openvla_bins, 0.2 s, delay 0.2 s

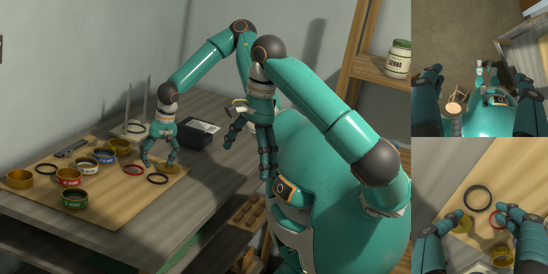R -151 78 2097, -17 90 40, -92 1 -39, 57, tips 0 -38 145, 12 37 146, -12 37 146. L 90 45 1405, -15 91 39, -54 -41 74, 126, tips 0 75 145, 12 -74 147, -12 -74 147. Base. Camera 1774, 15 -91 -39

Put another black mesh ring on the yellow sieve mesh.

128 128 128 128 128 128 117 128 128 128 128 128 128 128 128 128 128 128 128 128 128 128 255 128 128 128 128 128 128 128 128 128 128 128 128
